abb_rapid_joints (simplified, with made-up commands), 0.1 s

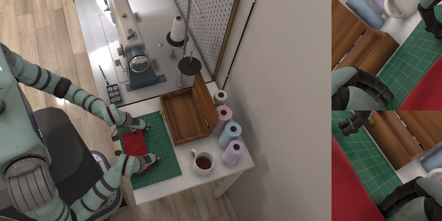R joints -3 11 -9 122 29 -89 38, 392 -216 17, 0 0 -100, 100 4 0, 30, tips 13 18 104, 18 61 105, 3 61 106. L joints 34 4 -51 95 27 -95 73, 421 -75 35, 1 0 -100, -94 33 -1, 30, tips 12 -18 105, 18 -61 105, 3 -60 105. Torso joints 258. Base. Camera 269 -554 1195, 23 40 -89, 88 -48 1
T_ROB_R: MoveAbsJ [-2.6,10.8,-9.4,121.8,28.6,-89.1,37.6], v10, fine, tool0;
T_ROB_R: g_MoveTo 30.3;
T_ROB_R: Set_thumb [12.8,17.8,104.1];
T_ROB_R: Set_index [17.7,60.7,105.4];
T_ROB_R: Set_middle [3.4,60.6,105.6];
T_ROB_L: MoveAbsJ [33.9,4.0,-51.3,95.4,26.7,-95.5,73.5], v10, fine, tool0;
T_ROB_L: g_MoveTo 30.3;
T_ROB_L: Set_thumb [12.5,-17.7,104.6];
T_ROB_L: Set_index [17.6,-60.7,105.2];
T_ROB_L: Set_middle [3.3,-60.5,105.1];
Set_torso [258.3];
Set_base [0.0,0.0,0.0];

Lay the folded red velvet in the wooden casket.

T_ROB_R: MoveAbsJ [-2.8,10.9,-9.5,121.7,28.5,-88.7,37.5], v10, fine, tool0;
T_ROB_R: g_MoveTo 31.6;
T_ROB_R: Set_thumb [11.8,16.5,104.4];
T_ROB_R: Set_index [17.9,60.8,105.7];
T_ROB_R: Set_middle [3.4,60.7,105.5];
T_ROB_L: MoveAbsJ [34.4,3.9,-52.2,91.9,25.7,-92.6,74.0], v150, fine, tool0;
T_ROB_L: g_MoveTo 30.1;
T_ROB_L: Set_thumb [12.7,-18.0,104.6];
T_ROB_L: Set_index [17.9,-61.0,104.7];
T_ROB_L: Set_middle [3.3,-60.4,105.1];
Set_base [0.2,-0.1,0.0];
